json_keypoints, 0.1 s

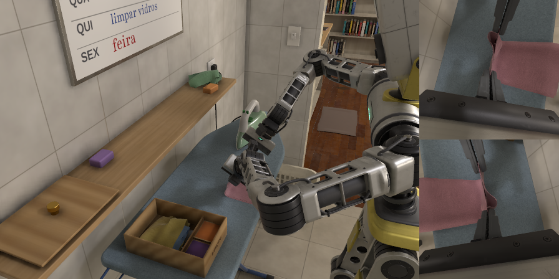R 477 -69 961, 46 45 -76, 87 -5 50, 2. L 484 33 961, 40 -54 -74, -86 5 -50, 2. Base. Camera 236 941 1653, 30 -81 -50, -94 -33 -2
{"right": {"points": [421.2, -123.1, 1052.3, 467.2, -68.1, 955.4, 486.4, -69.2, 966.4]}, "left": {"points": [435.6, 98.4, 1049.6, 474.1, 33.9, 955.4, 493.3, 32.8, 966.6]}, "base": [0.0, 0.0, 0.000]}

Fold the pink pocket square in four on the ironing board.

{"right": {"points": [398.7, -122.3, 1051.1, 446.2, -67.2, 954.9, 465.9, -68.4, 966.7]}, "left": {"points": [414.0, 99.6, 1048.6, 454.0, 35.2, 954.9, 473.7, 34.0, 966.9]}}
